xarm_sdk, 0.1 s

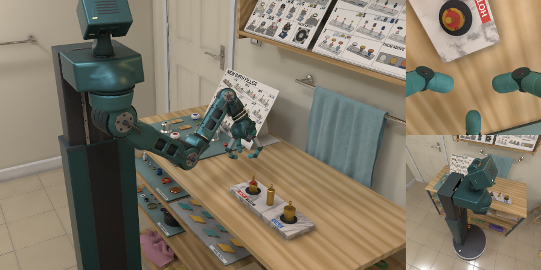R 47 503 132, 1 0 -100, -80 -60 -1, 48, tips 0 -33 136, 28 16 136, -28 16 136. Base. Camera 1197 -385 899, -77 48 -42, 52 85 1
arm.set_servo_cartesian([46.8, 502.9, 131.5, -179.7, -0.1, -53.0])
arm.set_gripper_position(274)
arm.move_thumb(0.0, -32.6, 135.8)
arm.move_index(27.6, 15.9, 136.2)
arm.move_middle(-27.7, 16.0, 136.1)
base.move(0.0, 0.0, 0.0)

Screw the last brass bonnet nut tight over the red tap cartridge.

arm.set_servo_cartesian([0.5, 489.8, 131.4, -180.1, 0.1, -43.5])
arm.move_thumb(0.0, -33.0, 136.3)
arm.move_index(27.8, 16.3, 135.9)
arm.move_middle(-28.2, 16.0, 135.9)
